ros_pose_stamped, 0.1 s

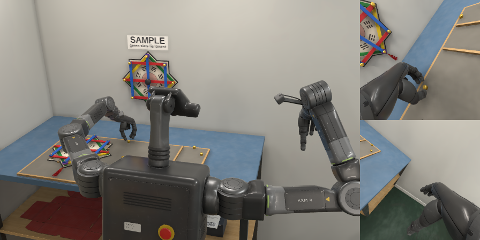R 365 -412 277, 0 0 -100, 100 0 0, 96, tips 15 -12 123, 21 106 124, 4 106 125, -13 107 122, -28 104 102. L 706 385 40, 0 0 -100, -86 51 0, 22, tips 15 -28 124, 23 -66 125, 6 -66 125, -10 -40 66, -21 -39 60. Base. Camera -858 -352 853, 88 26 -39, 28 -96 -3
right_pose: {position: {x: 0.3651, y: -0.4125, z: 0.2772}, orientation: {x: -0.707, y: -0.707, z: 0.000, w: 0.001}}
right_gripper: {position: 0.0960}
right_thumb: {thumb_x: 0.0150, thumb_y: -0.0120, thumb_z: 0.1231}
right_index: {index_x: 0.0211, index_y: 0.1056, index_z: 0.1242}
right_middle: {middle_x: 0.0040, middle_y: 0.1062, middle_z: 0.1253}
right_ring: {ring_x: -0.0125, ring_y: 0.1067, ring_z: 0.1216}
right_little: {little_x: -0.0281, little_y: 0.1044, little_z: 0.1022}
left_pose: {position: {x: 0.7055, y: 0.3850, z: 0.0403}, orientation: {x: -0.497, y: 0.868, z: 0.000, w: 0.001}}
left_gripper: {position: 0.0224}
left_thumb: {thumb_x: 0.0152, thumb_y: -0.0285, thumb_z: 0.1239}
left_index: {index_x: 0.0234, index_y: -0.0658, index_z: 0.1253}
left_middle: {middle_x: 0.0062, middle_y: -0.0659, middle_z: 0.1249}
left_ring: {ring_x: -0.0099, ring_y: -0.0401, ring_z: 0.0662}
left_little: {little_x: -0.0215, little_y: -0.0393, little_z: 0.0598}
base: {forward: 0.0000, left: 0.0000, turn_left: 0.000}

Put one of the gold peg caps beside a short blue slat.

right_pose: {position: {x: 0.3651, y: -0.4123, z: 0.2773}, orientation: {x: -0.707, y: -0.707, z: 0.000, w: 0.001}}
left_pose: {position: {x: 0.7056, y: 0.3851, z: 0.0291}, orientation: {x: -0.497, y: 0.868, z: 0.000, w: 0.001}}
left_thumb: {thumb_x: 0.0153, thumb_y: -0.0281, thumb_z: 0.1240}
left_index: {index_x: 0.0234, index_y: -0.0660, index_z: 0.1254}
left_middle: {middle_x: 0.0062, middle_y: -0.0663, middle_z: 0.1250}
left_ring: {ring_x: -0.0101, ring_y: -0.0402, ring_z: 0.0665}
left_little: {little_x: -0.0213, little_y: -0.0393, little_z: 0.0600}
